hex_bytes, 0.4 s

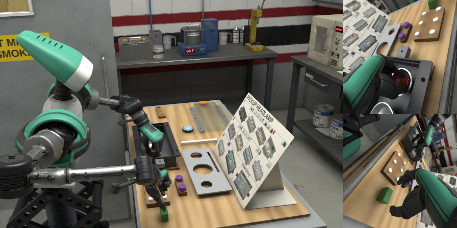R -53 687 883, 35 93 6, -16 0 99, 56, tips 15 11 124, 24 82 125, 7 82 125, -10 40 66, -21 39 60. L -99 721 1221, -1 100 -1, -82 0 58, 4, tips 15 -33 124, 16 -59 125, 6 -45 63, -10 -43 56, -22 -42 51. Base. Camera 773, -1 40 92, 100 3 0

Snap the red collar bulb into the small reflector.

8008008008008008006B98008008008008008008008008008008008008008008007F880688B800800800FFF800800800800800800800800800800800800800800800800800800
